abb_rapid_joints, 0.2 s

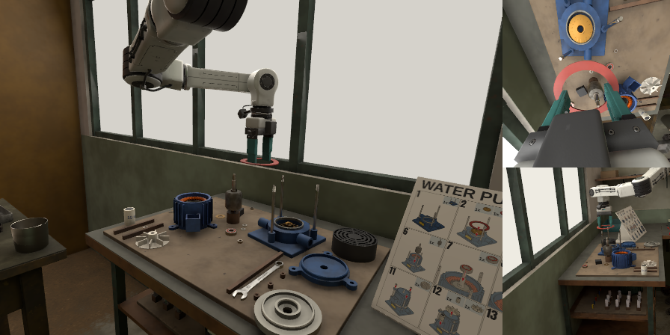R joints -96 77 97 113 -75 -88 55, 632 238 237, 0 0 -100, -95 -31 0, 66. Torso joints 567. Base. Camera 114 -444 378, 57 80 -20, 82 -58 4
MoveAbsJ [-96.3,77.4,97.5,112.7,-75.3,-88.2,54.7], vmax, fine, tool0;
g_MoveTo 65.9;
Set_torso [566.9];
Set_base [0.0,0.0,0.0];

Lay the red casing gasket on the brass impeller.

MoveAbsJ [-90.2,75.5,97.7,115.9,-73.7,-89.6,45.5], vmax, fine, tool0;
g_MoveTo 67.5;
Set_base [0.2,0.3,0.0];
